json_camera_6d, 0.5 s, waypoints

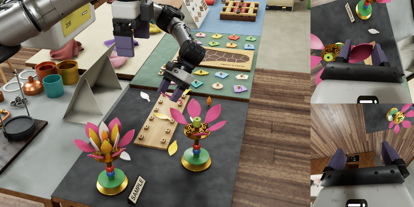R -49 -143 809, 5 83 55, 31 -54 79, 94. L 47 -33 1272, -49 86 13, -66 -46 59, 55. Base. Camera 975, -5 -83 -55
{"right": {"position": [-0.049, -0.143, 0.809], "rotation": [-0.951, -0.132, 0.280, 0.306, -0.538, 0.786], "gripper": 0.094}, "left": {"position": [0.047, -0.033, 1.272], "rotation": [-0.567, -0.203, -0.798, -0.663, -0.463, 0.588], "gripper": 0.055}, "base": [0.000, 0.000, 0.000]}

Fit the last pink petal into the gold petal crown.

{"right": {"position": [-0.049, -0.143, 0.809], "rotation": [-0.951, -0.131, 0.281, 0.306, -0.539, 0.785], "gripper": 0.094}, "left": {"position": [0.084, 0.011, 1.191], "rotation": [-0.230, -0.137, -0.964, -0.788, -0.555, 0.267], "gripper": 0.050}, "base": [0.000, 0.000, 0.000]}
